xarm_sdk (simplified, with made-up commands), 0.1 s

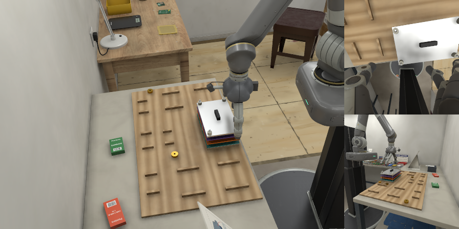R 404 92 147, 0 0 -100, -5 -100 0, 133, tips 0 -80 177, 30 124 157, 0 76 178, -30 123 158. Base. Camera 560 1025 966, 6 -76 -65, -100 -2 -7
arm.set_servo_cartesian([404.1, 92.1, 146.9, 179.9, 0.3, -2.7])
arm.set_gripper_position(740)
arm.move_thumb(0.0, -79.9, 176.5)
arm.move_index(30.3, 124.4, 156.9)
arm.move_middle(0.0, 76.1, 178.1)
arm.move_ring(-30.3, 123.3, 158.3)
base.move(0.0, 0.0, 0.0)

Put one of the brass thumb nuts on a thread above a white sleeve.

arm.set_servo_cartesian([413.8, 93.9, 150.8, 179.9, 0.3, 1.8])
arm.set_gripper_position(645)
arm.move_thumb(0.0, -72.9, 175.5)
arm.move_index(30.3, 124.5, 156.8)
arm.move_middle(0.0, 64.1, 178.1)
arm.move_ring(-30.3, 124.9, 156.7)
base.move(-0.1, 0.0, 0.0)
